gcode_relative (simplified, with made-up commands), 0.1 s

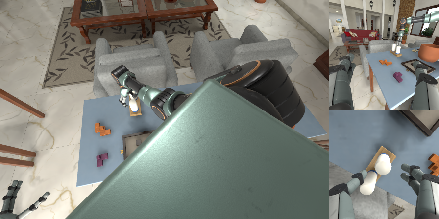R 576 -245 159, 0 0 -100, -2 100 0, 76, tips 0 -47 146, 12 46 146, -12 46 146. L 487 353 245, 45 -89 -9, -89 -45 2, 126, tips 0 75 145, 12 -74 147, -12 -74 147. Base. Camera 99 -46 915, 32 -34 -88, -73 -68 0

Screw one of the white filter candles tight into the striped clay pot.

T1 G91 G1 X0.4 Y-0.3 Z0.2
